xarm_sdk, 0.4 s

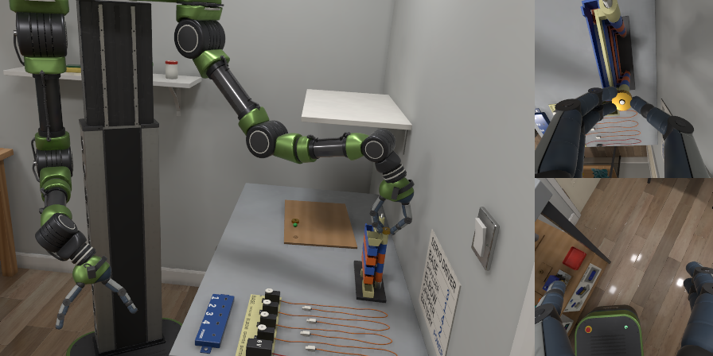R 488 -168 810, 50 0 -87, 0 -100 0, 126, tips 0 -88 137, 12 87 139, -12 87 139. L 626 587 1001, -6 -6 -100, 72 69 -8, 17, tips 0 17 144, 12 -17 145, -12 -17 146. Base. Camera 1577 -265 1556, -84 42 -33, 43 90 5
right.set_servo_cartesian([488.5, -168.3, 809.6, 179.8, -29.9, 0.2])
right.set_gripper_position(850)
right.move_thumb(0.0, -88.1, 137.5)
right.move_index(11.5, 86.5, 138.7)
right.move_middle(-11.5, 87.1, 138.6)
left.set_servo_cartesian([626.2, 587.2, 1001.1, -175.3, 0.1, 134.1])
left.set_gripper_position(114)
left.move_thumb(0.0, 17.2, 143.7)
left.move_index(11.5, -17.1, 145.3)
left.move_middle(-11.5, -16.6, 146.0)
base.move(0.0, 0.0, 0.0)

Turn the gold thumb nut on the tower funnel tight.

right.set_servo_cartesian([488.4, -168.2, 809.7, 179.7, -29.9, 0.2])
right.move_thumb(0.0, -88.5, 137.2)
right.move_index(11.5, 86.7, 139.0)
right.move_middle(-11.5, 87.6, 137.9)
left.set_servo_cartesian([625.5, 587.0, 1001.7, -175.3, 0.2, 137.9])
left.set_gripper_position(29)
left.move_thumb(0.0, 18.3, 143.7)
left.move_index(11.5, -18.2, 145.3)
left.move_middle(-11.5, -17.7, 146.1)
